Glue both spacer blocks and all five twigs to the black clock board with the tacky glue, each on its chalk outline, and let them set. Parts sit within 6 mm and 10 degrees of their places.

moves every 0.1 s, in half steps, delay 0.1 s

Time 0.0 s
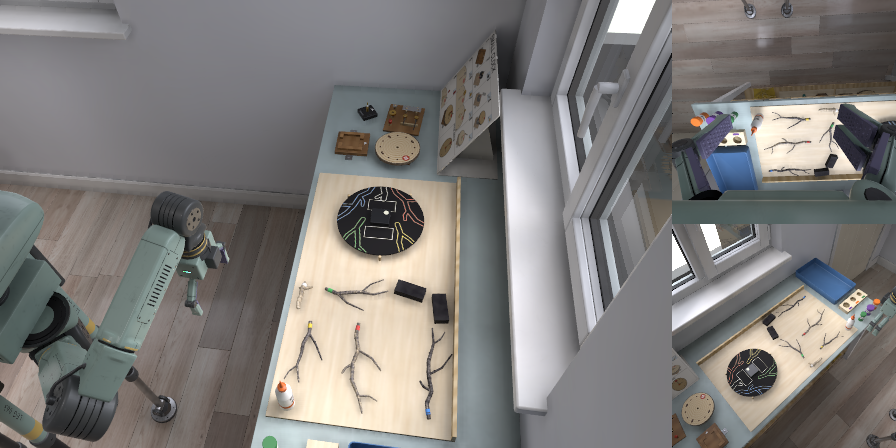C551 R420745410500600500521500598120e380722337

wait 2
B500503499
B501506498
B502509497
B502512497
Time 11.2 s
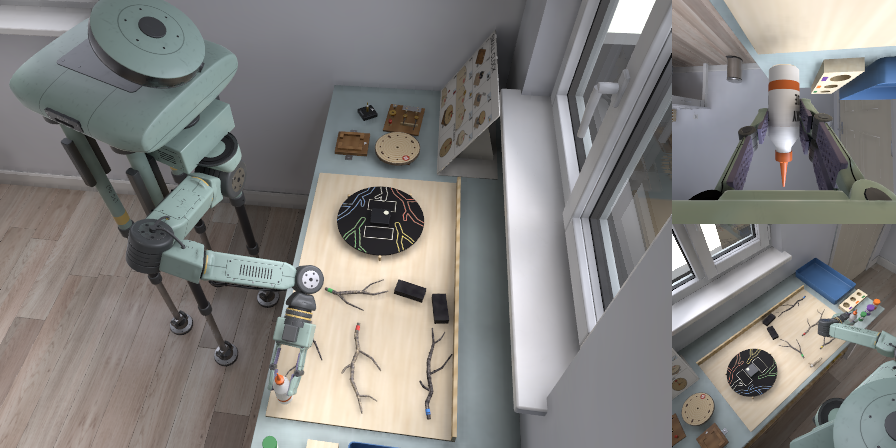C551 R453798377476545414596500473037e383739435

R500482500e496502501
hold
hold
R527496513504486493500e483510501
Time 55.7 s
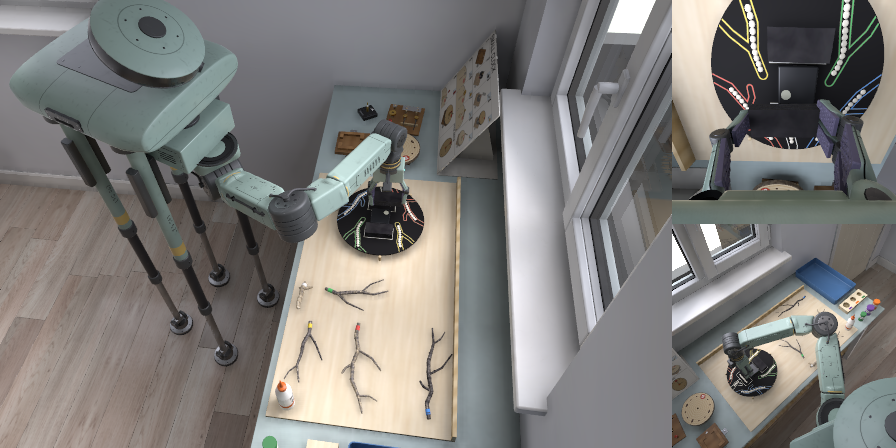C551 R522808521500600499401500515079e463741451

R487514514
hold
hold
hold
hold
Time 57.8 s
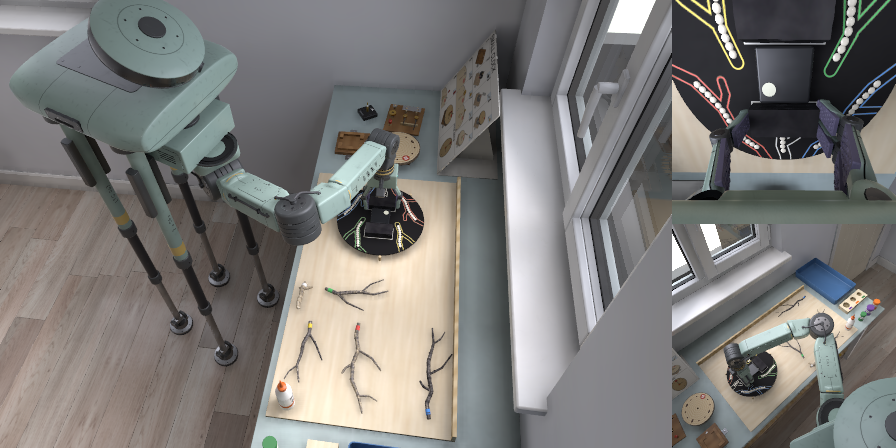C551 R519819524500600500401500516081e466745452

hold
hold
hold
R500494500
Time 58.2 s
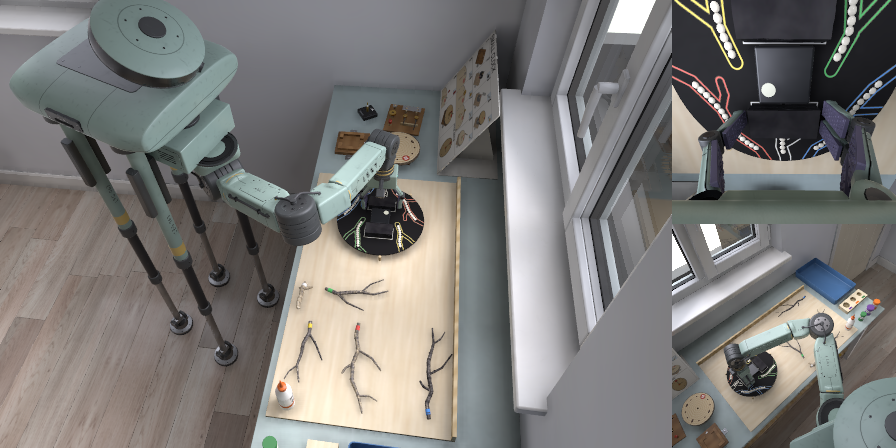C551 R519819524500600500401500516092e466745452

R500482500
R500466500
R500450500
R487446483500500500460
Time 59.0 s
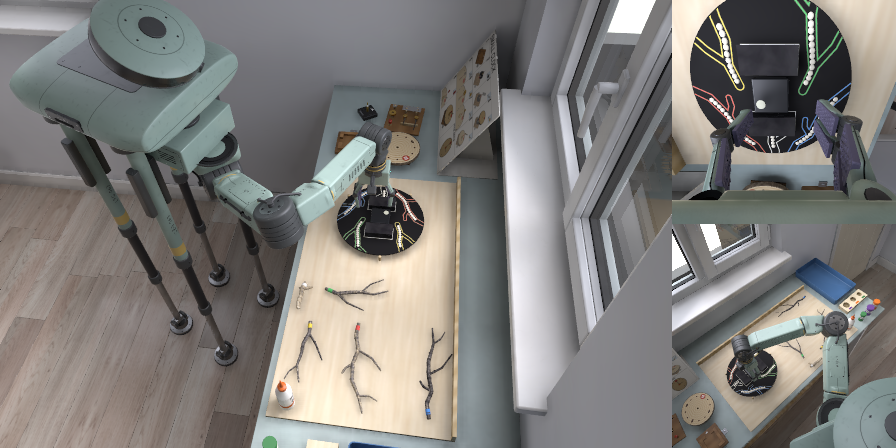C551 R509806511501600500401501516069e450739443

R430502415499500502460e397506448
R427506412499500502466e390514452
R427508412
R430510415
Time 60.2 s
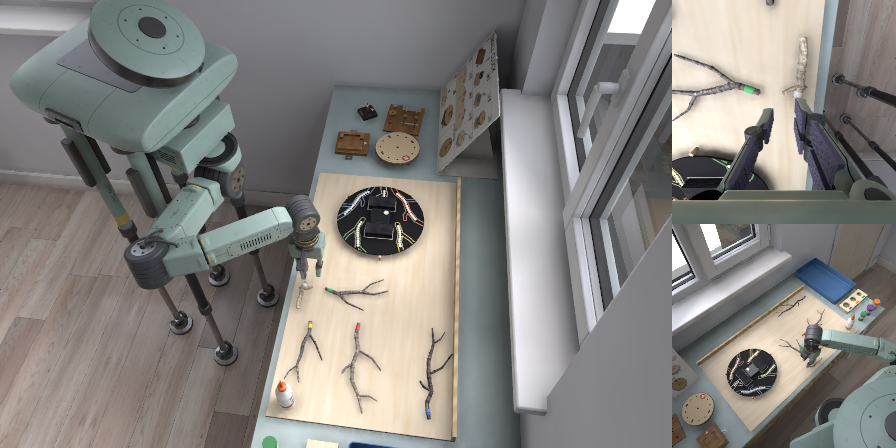C551 R464814457500600501402500517027e377754432

R466528459
R482520477
hold
R501502498
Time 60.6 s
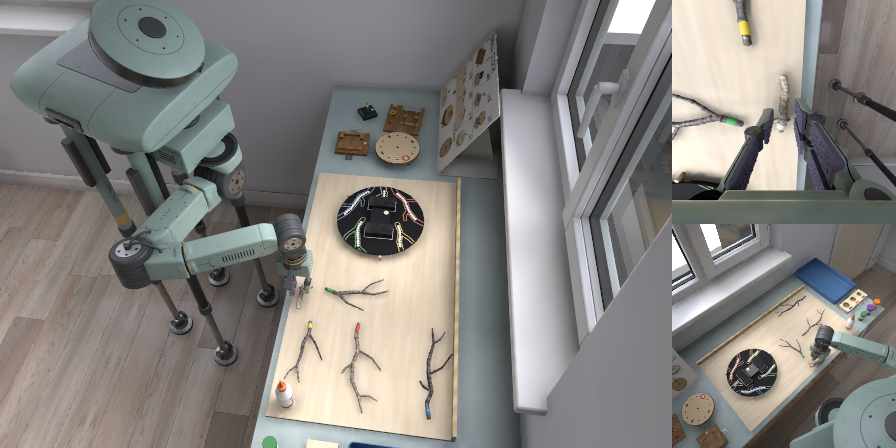C551 R459818451500600500402500517027e370757434

hold
hold
hold
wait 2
R501510503
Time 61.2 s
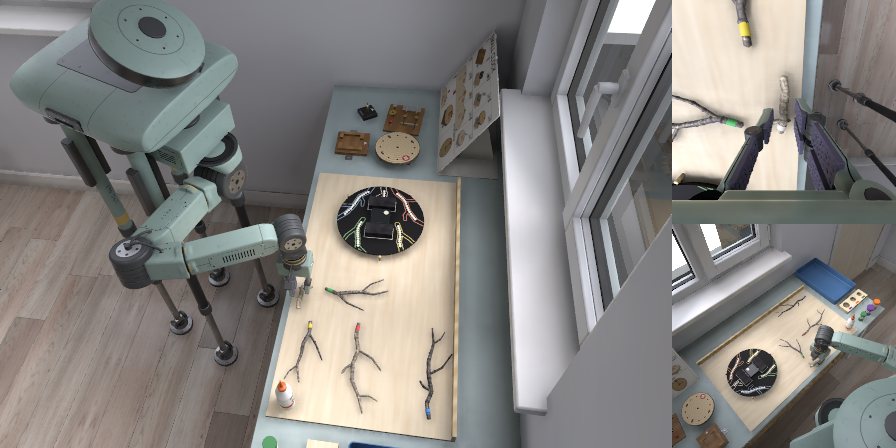C551 R459818451500600500402500517027e371757434

R502522505e504516495
R501526503
R500522500
R500514500
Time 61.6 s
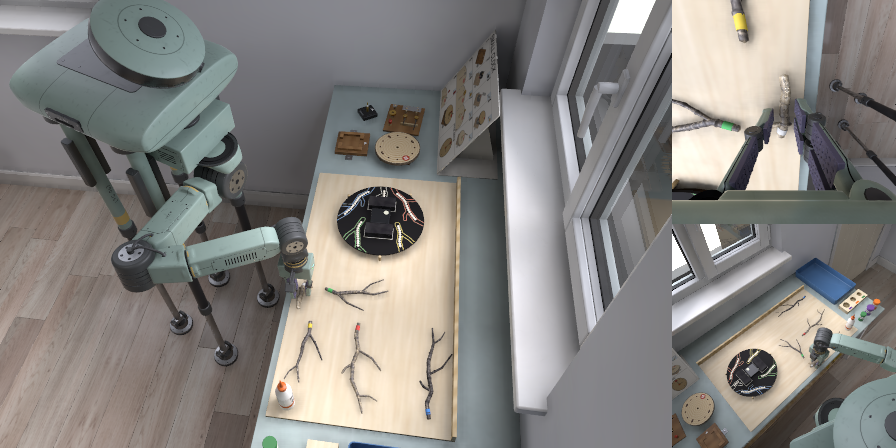C551 R460822452500600500402500518027e371759434

hold
R500502500
R500502500500500500474
hold
hold
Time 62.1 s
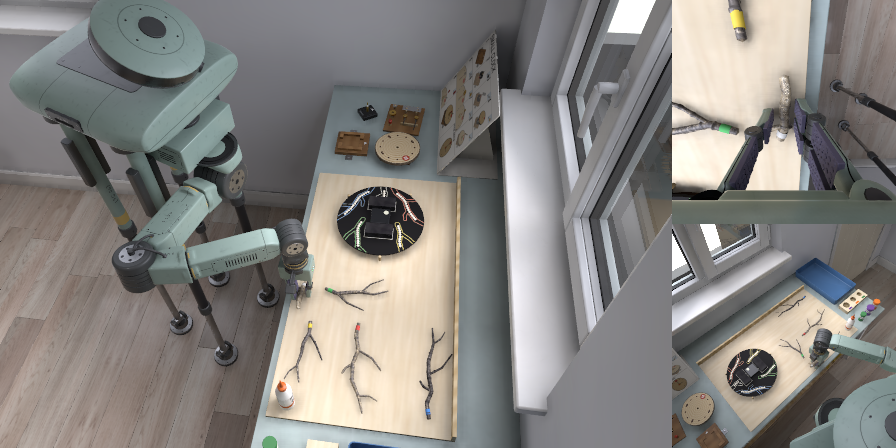C551 R460823452500600500402500518025e371760433

hold
hold
hold
hold
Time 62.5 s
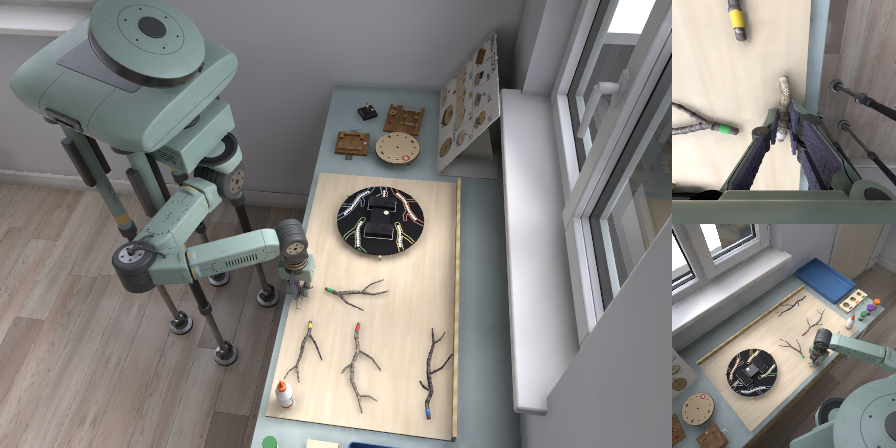C551 R460824452500600500402500518013e371760433

hold
hold
hold
R500488500
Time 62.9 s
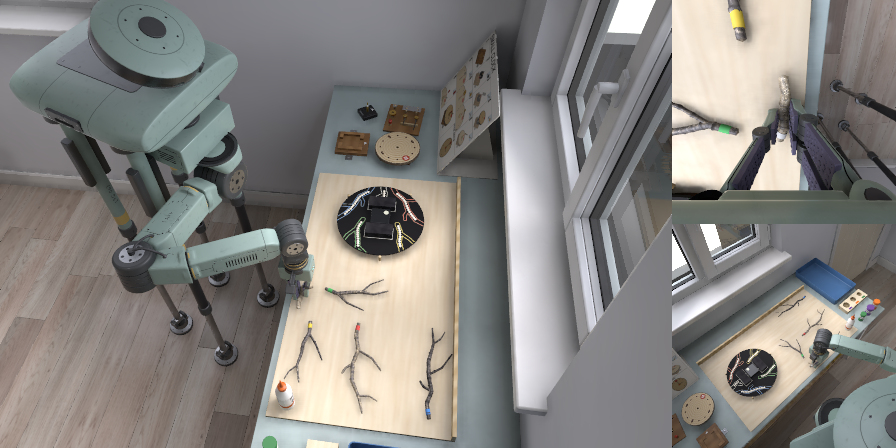C551 R460824452500600500402500518013e371760433

R500474500
R500460500
R503452503500496500500
R517452525500474500500
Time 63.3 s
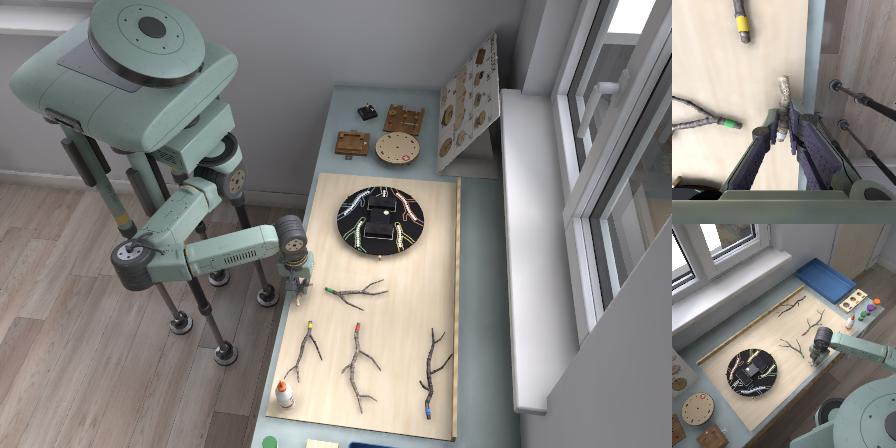C551 R460819452500600500402500517013e371758434

R533460547500448500500
R544472564500432500500
R547482567500428500500e582502475
R548488569500426500500e591510476
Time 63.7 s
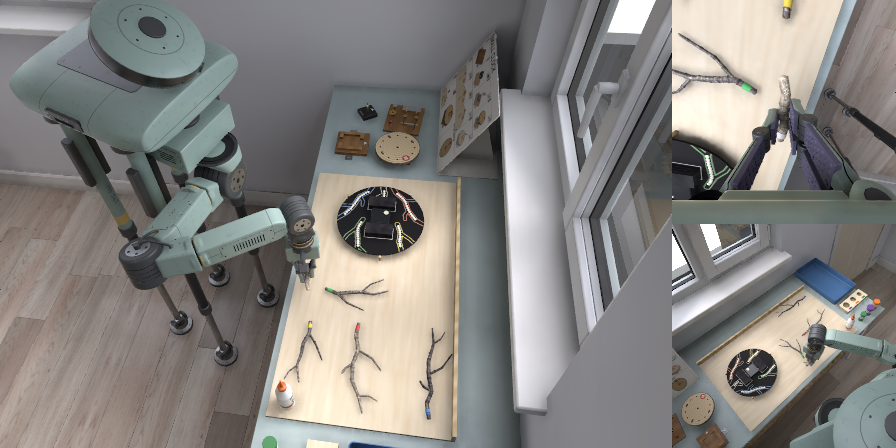C551 R466810460500600500401500486013e380754431

R548492569502426501500
R548492569502424501500
R548492569500424500500
R548492569501426498500
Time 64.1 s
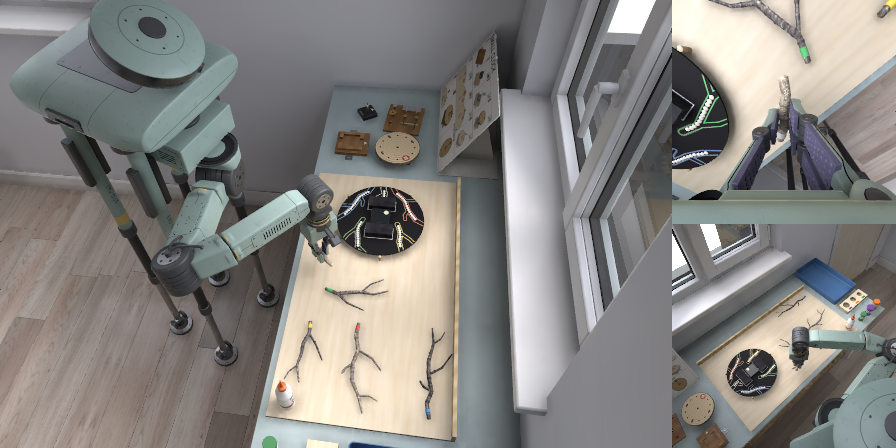C551 R477808477499600500428499431013e405755427

R550494570501426498500
R547496567502428501500
R547496567502428501500
R548496569501426498500e599514521
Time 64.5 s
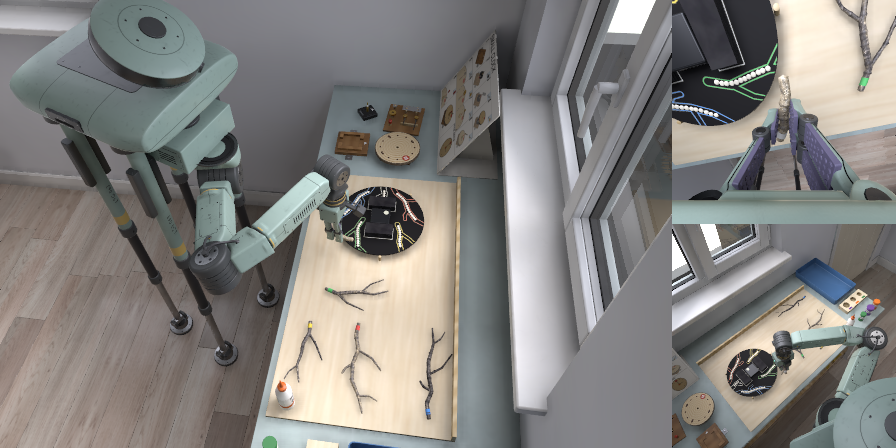C551 R486806490500600500468500405013e422755428

R547498567501426498500
R547500567501424498500
R548500569500426500500
R548498569500426500500
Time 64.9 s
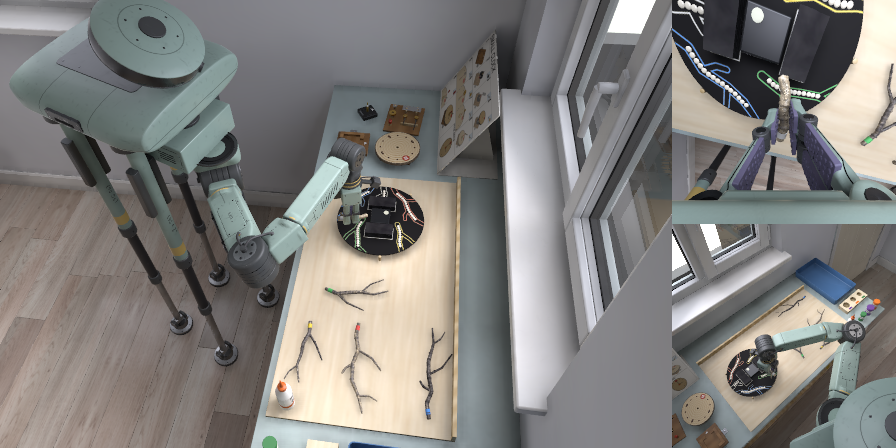C551 R498806506500600500529500404013e447758435

R548500569501424498500
R549502567501426498500
R548504569501424498500
R547504567500428500500e569518553
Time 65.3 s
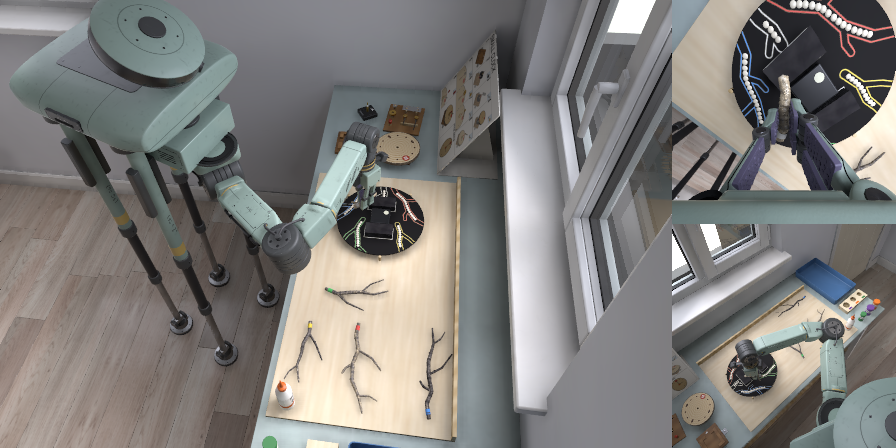C551 R508806521500600500575500434013e464759446

R547506567500426500500
R547510567501428498500
R544512564503432499500
R534516548501446498500
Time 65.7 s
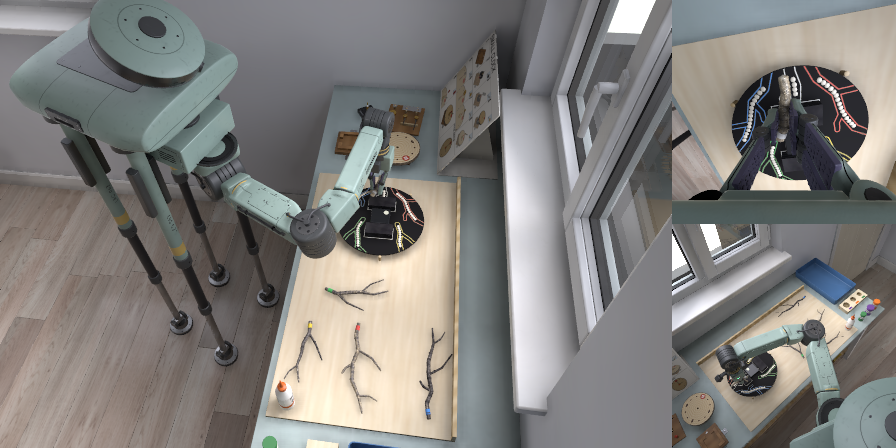C551 R518808535500600500598500482013e477762458

R523520531501464498500
R510512514501484498500
R502504505
hold
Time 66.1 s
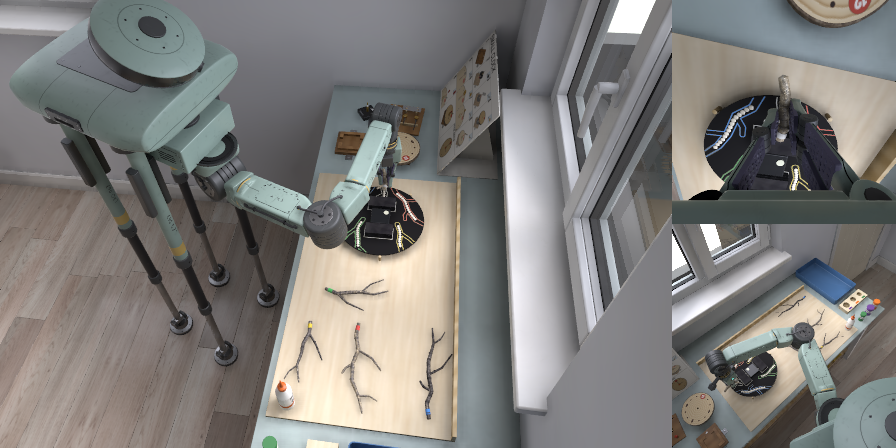C551 R522811541500600500600500504013e480764462

hold
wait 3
R499512497
R498524495
R497532497
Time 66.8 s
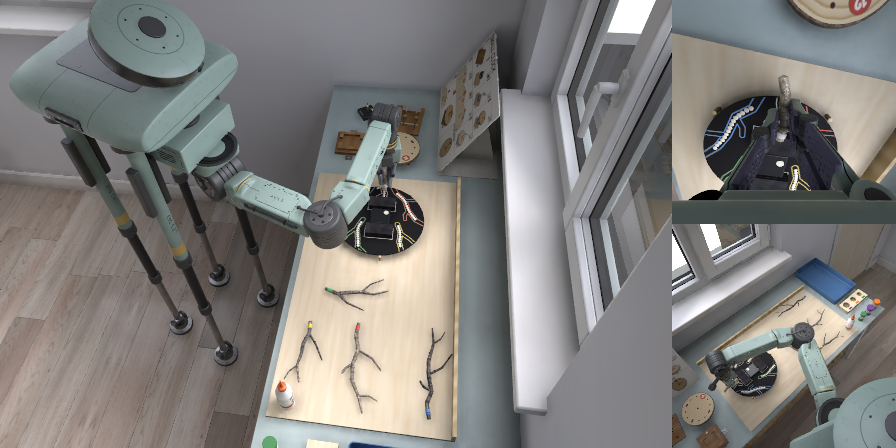C551 R522811541500600500600500504013e480764462

R500532500
R500524500
R500516500
R501510498
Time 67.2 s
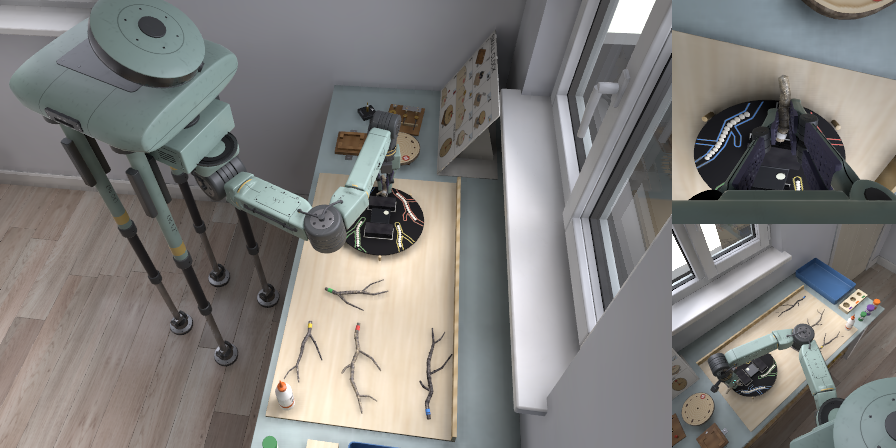C551 R522818540500600500600500504013e480767461

R500508500
R500506500
hold
hold
R500504500500500500510
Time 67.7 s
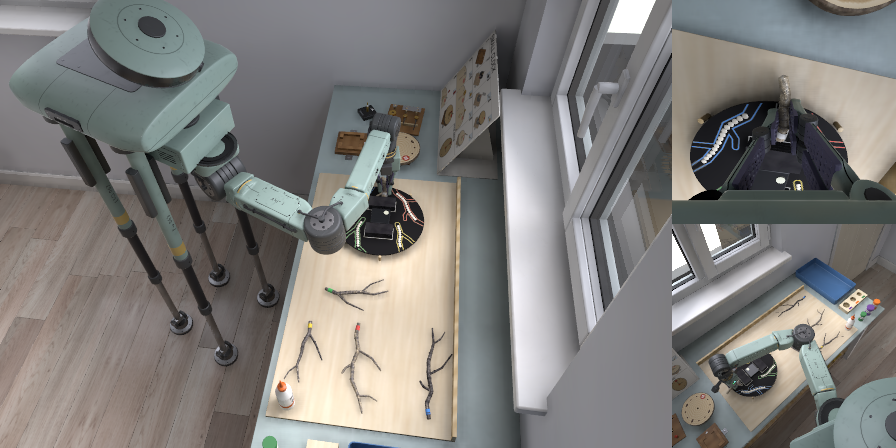C551 R522819540500600500600500504013e480768461

hold
hold
hold
R500498500
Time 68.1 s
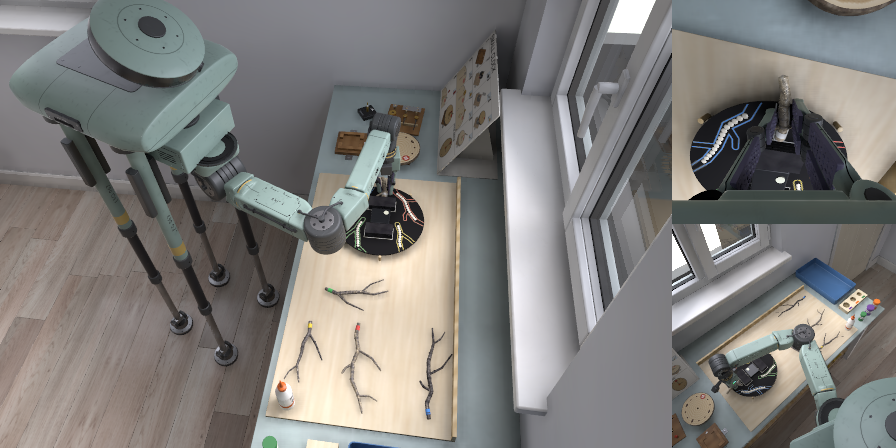C551 R522819540501600500600499504022e480768461

R500486500
R500468500
R500448500
R494444481500512500500e487460489
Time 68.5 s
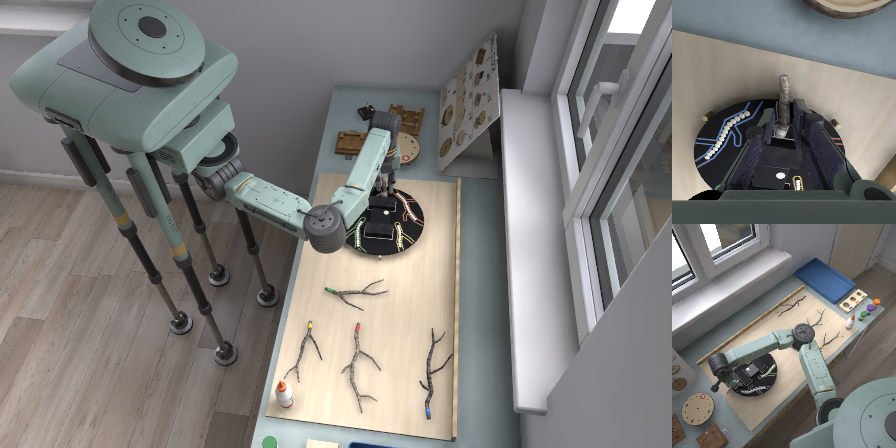C551 R522816540500600500600500504023e480766461

R485454444500530500500e457448458
R475472407502548501500e432460432
R469488386501558503500
R466498376499564502500
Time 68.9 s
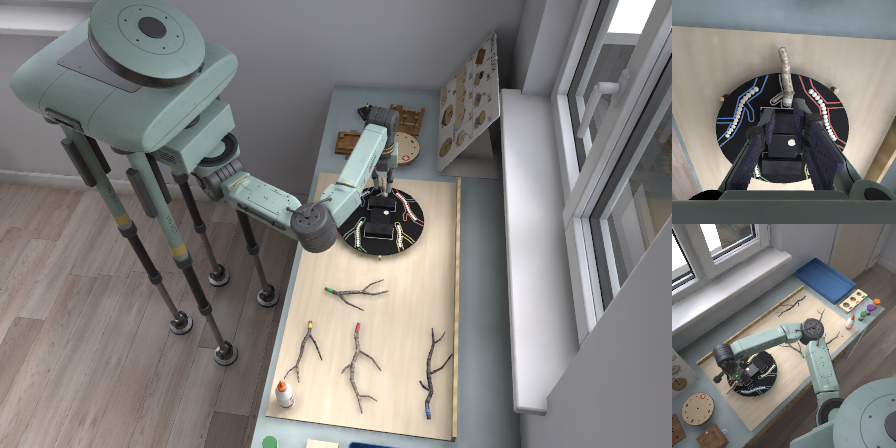C551 R519806530501600500599499484023e472757453

R464504371500566500500
R465506372500566500500
R467510375499564502500
R467512375499564502500
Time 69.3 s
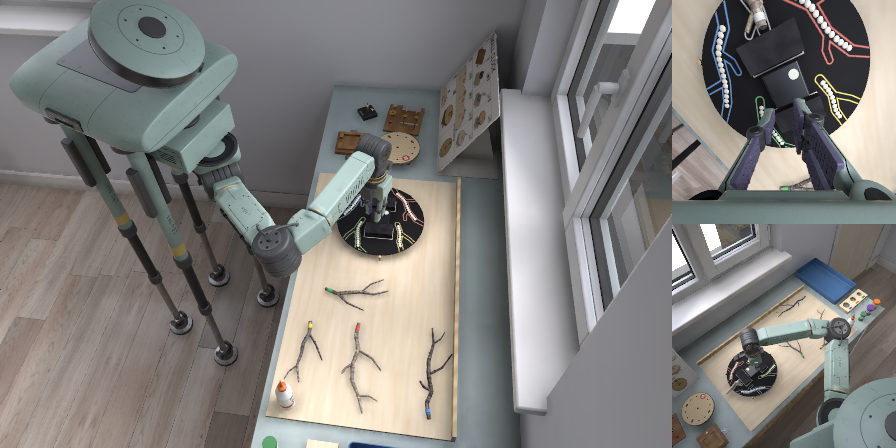C551 R512807503501600501580500440023e450757437

R465516372499566502500
R465518374499566502500e401512468
R465522374497564501500e405514476
R468524383498560499500e415512484
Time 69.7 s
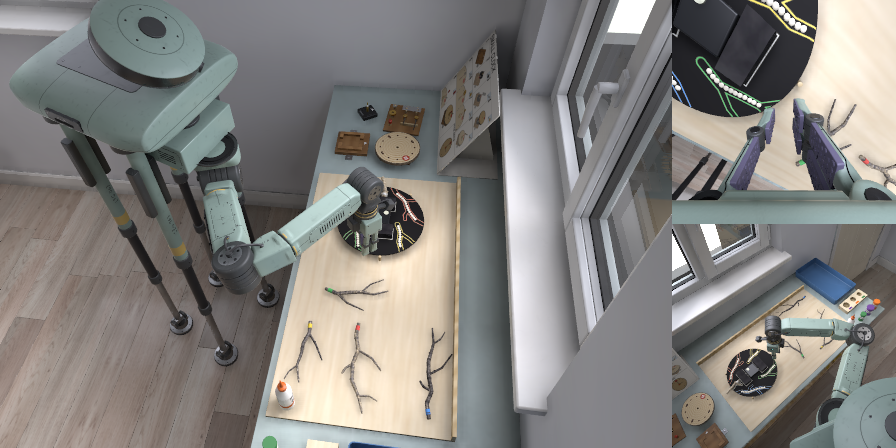C551 R504810476500600501543501410023e428759428

R472528395498554499500e430516489
R478528421500540500500e451514494
R488528449499526502500e472510497
R494520475497514501500e486508497
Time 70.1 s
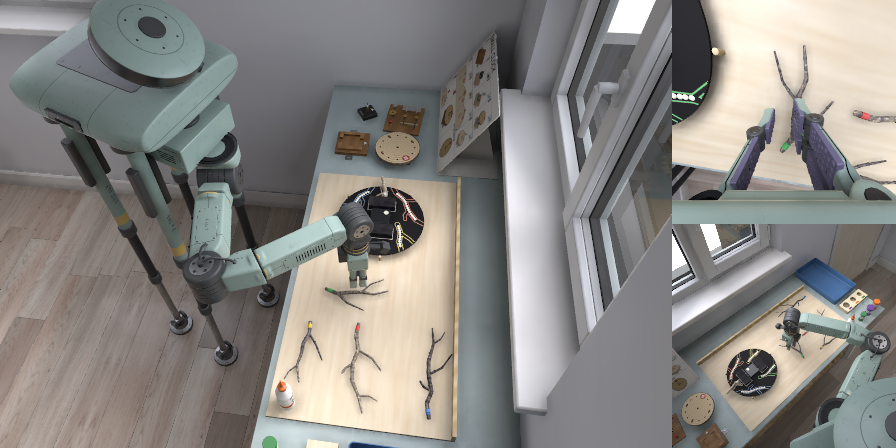C551 R498815454500600501506501400023e412762426

R497510490e498506499
Re500502500
hold
hold
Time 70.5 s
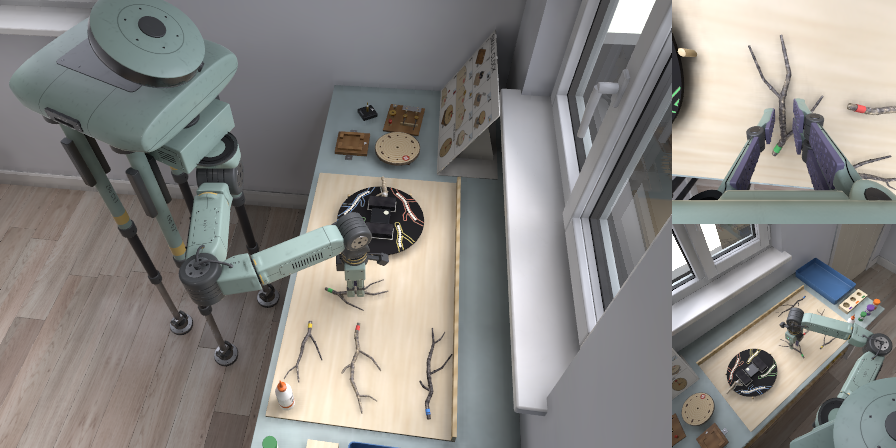C551 R497818451500600500499500400023e411763425

hold
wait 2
R499510504
R498522506
R498526506
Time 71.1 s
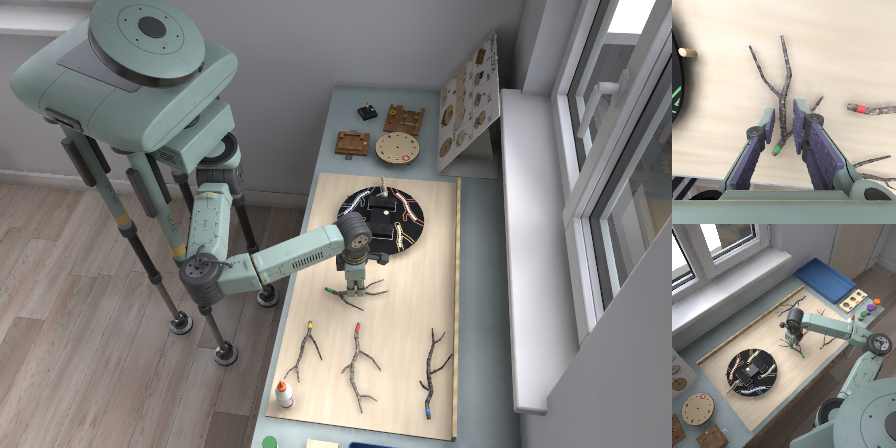C551 R497819451500600500500500400023e411763425

R499522502
R500514500
hold
R500502500
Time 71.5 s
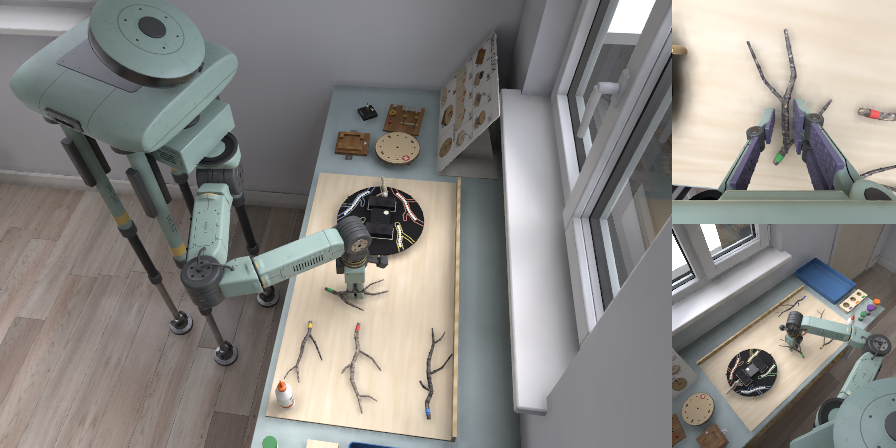C551 R497823452500600500500500400023e411766425

R500502500501500498477
hold
hold
hold
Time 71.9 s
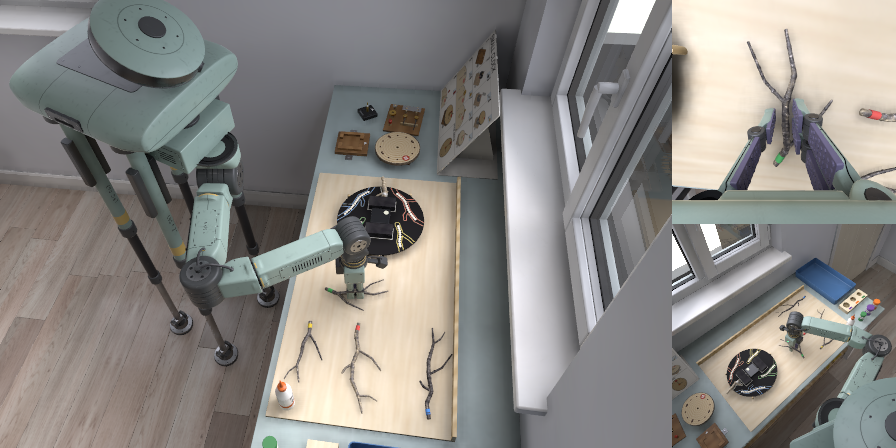C551 R497823452501600500500500400018e410766425

hold
hold
hold
hold
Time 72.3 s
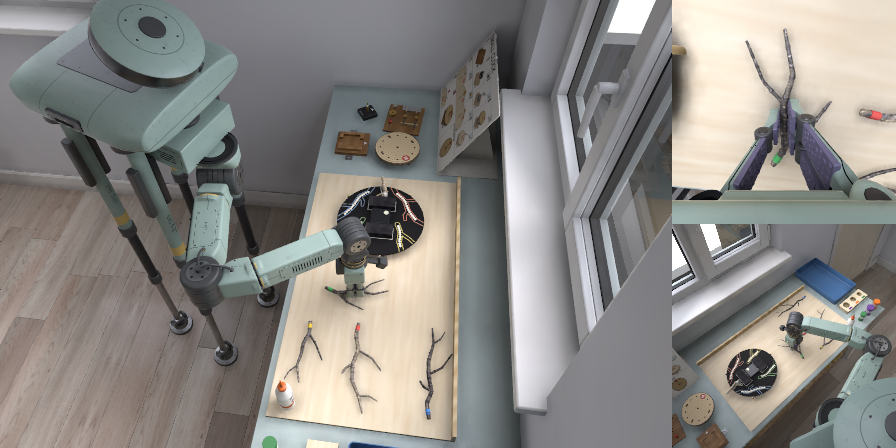C551 R497824452500600500500500400009e410766425

hold
hold
R500488500
R500474500
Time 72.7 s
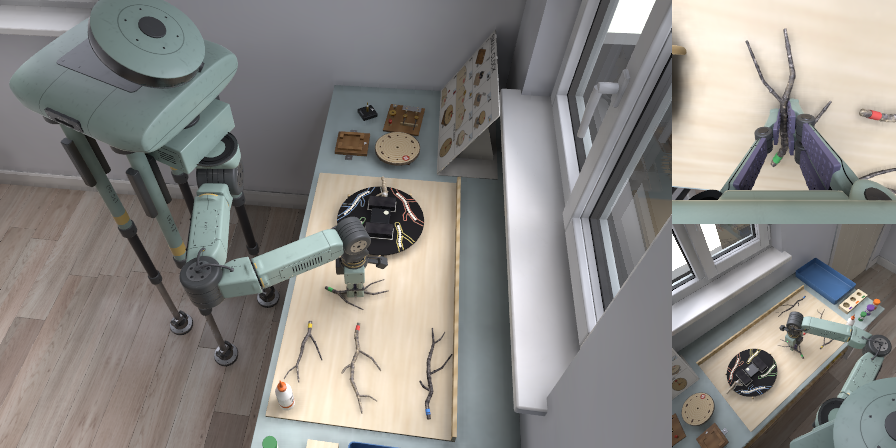C551 R497824452500600500500500400009e410766425

R500458500
R499450502501504503500
R502448520501524503500
R503452541500548500500
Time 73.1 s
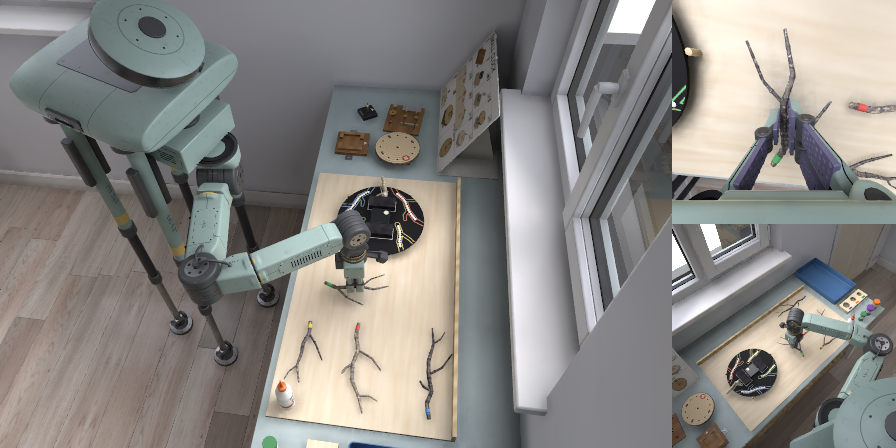C551 R497816452500600500499500400009e410762425

R504464556498562499500
R505474561500570500500
R504484563502570501500
R505488561502572501500
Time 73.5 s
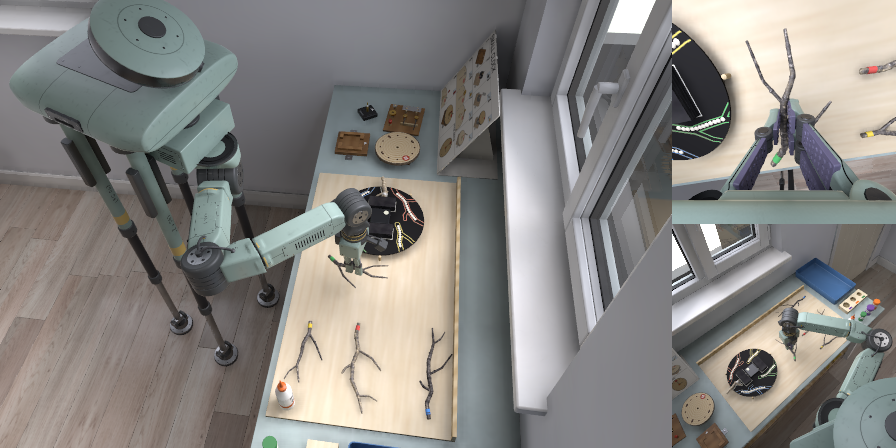C551 R498808462500600499459499409009e415754427

R505492561500572500500
R505496561500572500500
R504500563501572498500
R503502560503572499500
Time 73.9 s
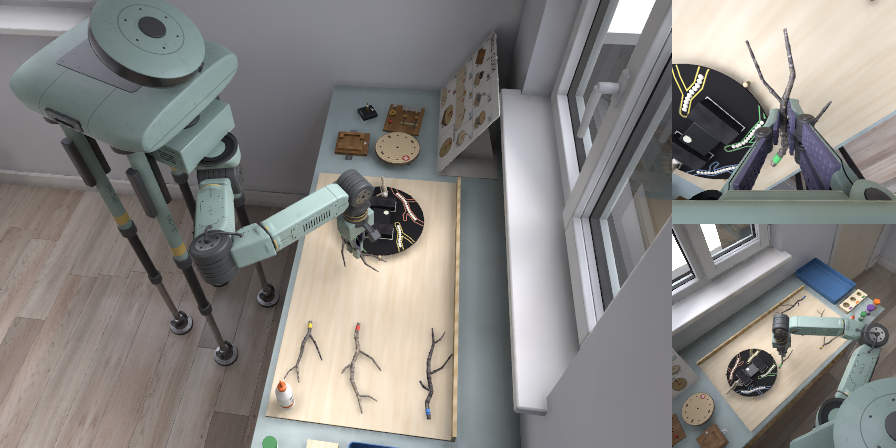C551 R499806477500600499415499447009e422744431

R503508560502570501500e537498508
R504514556502566501500e543518504
R505522542500550500500e533514503
R502524526500532500500
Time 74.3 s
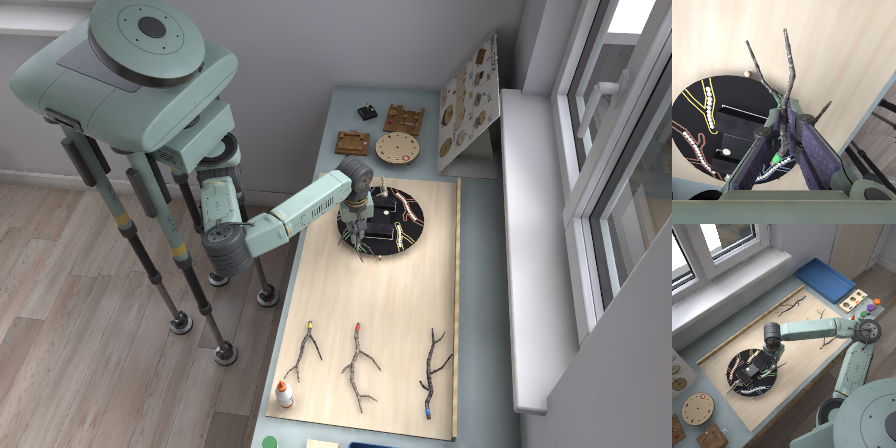C551 R499807488500600500401500489009e429744432

R500516513500516500500
hold
hold
hold
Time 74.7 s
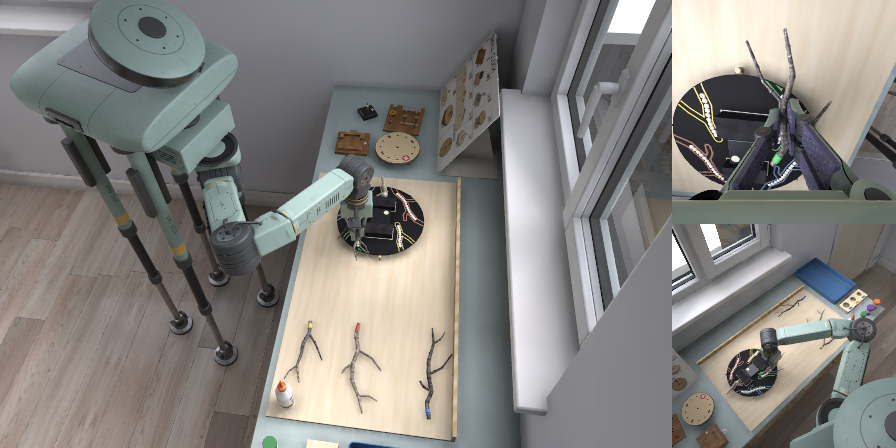C551 R500811492500600500400500504008e432744433

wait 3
R499512502500498500500
R499524504500496500500
R499530504
R500530500
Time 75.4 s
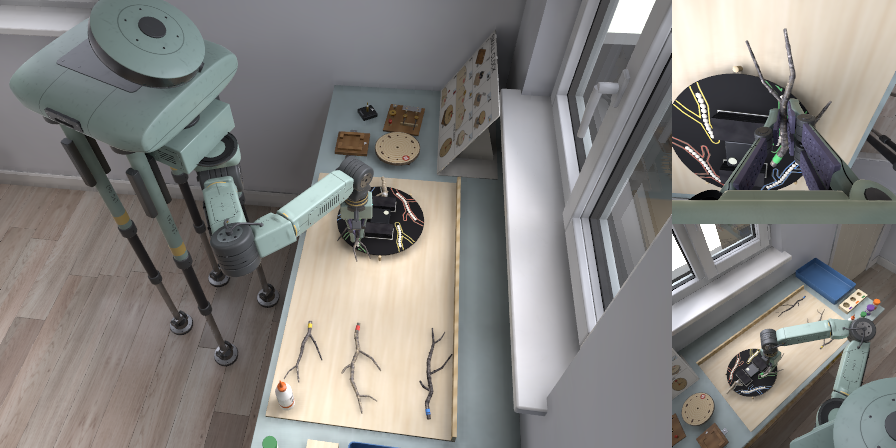C551 R499813492500600500400500503008e432745433

R500524500
R502516501
R500510500
R500508500
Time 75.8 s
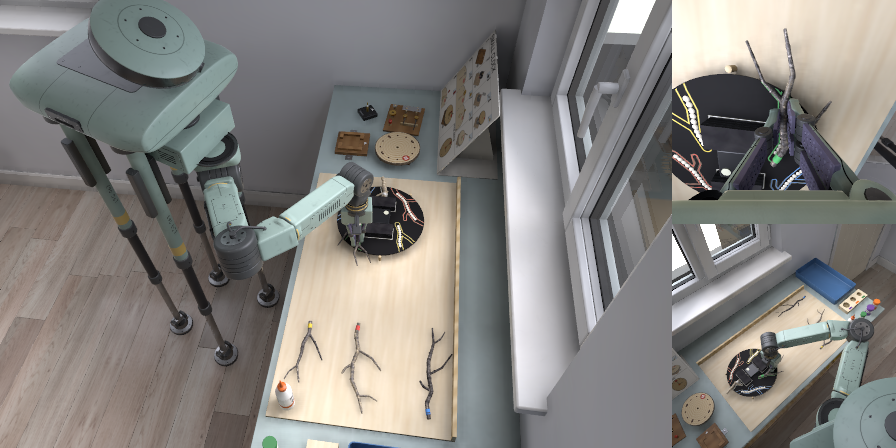C551 R500818492500600500400500502008e433747432

hold
hold
R500502500500500500510
hold
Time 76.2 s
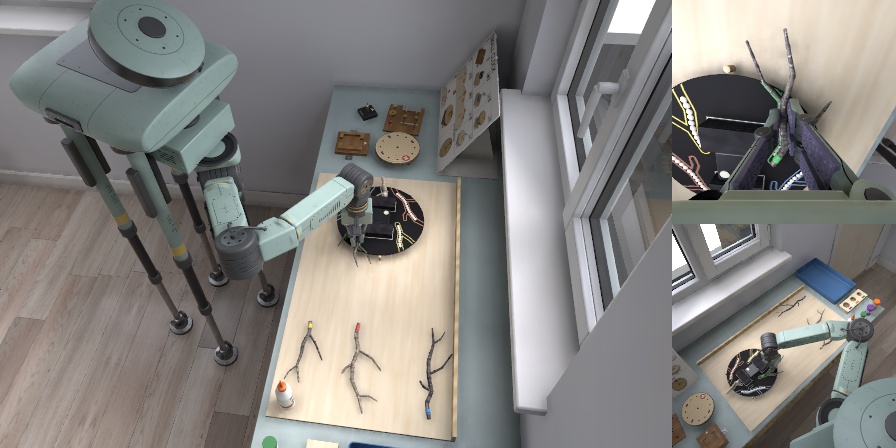C551 R500819492500600500400500502010e433748432

hold
hold
R500498500
R500486500
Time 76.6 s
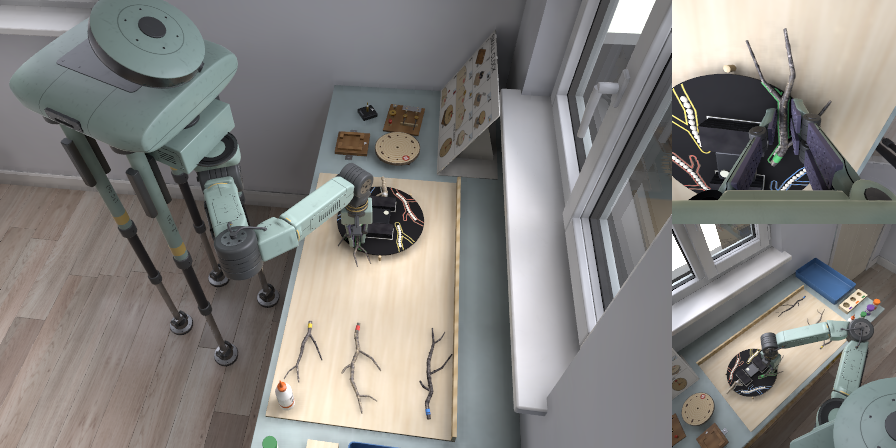C551 R499819492500600500400500502019e433748432

R500466500
R500448500
R491444482500500500503
R479456451500502500500
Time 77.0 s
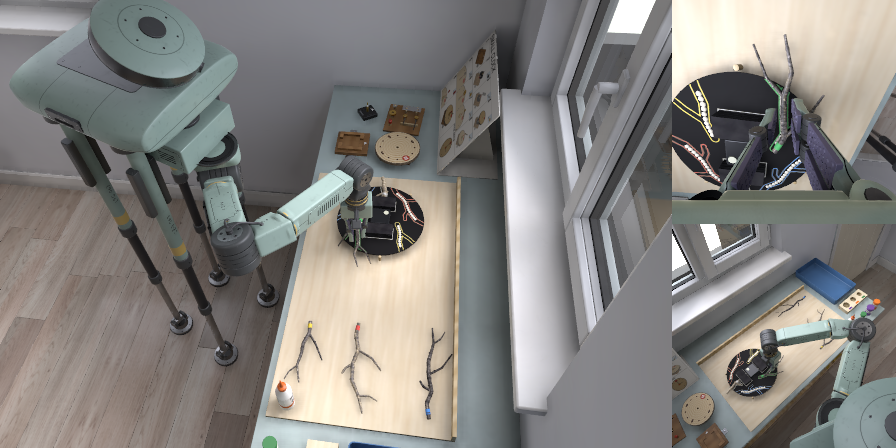C551 R499810491500600500400500502020e430743433

R465472423500504500500e418506480
R457488409500504500500
R456498405500504500500
R455502402500504500500
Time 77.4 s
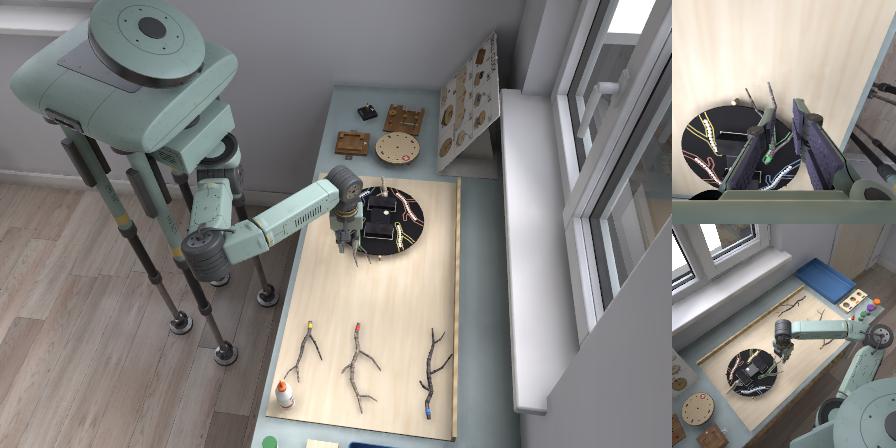C551 R492806476500600500400500505022e416745430

R453504402500506500500
R453506402
R456508400499504502500
R455512402499506502500e435522505
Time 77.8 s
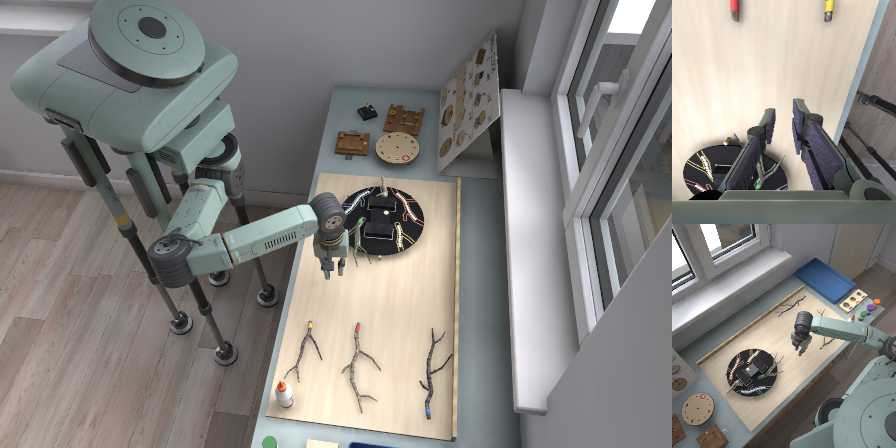C551 R481807452501600501400500508022e393749429

R455514402497506501500e439524507
R455514402497504501500
R456516405498504499500
R455518402500506500500
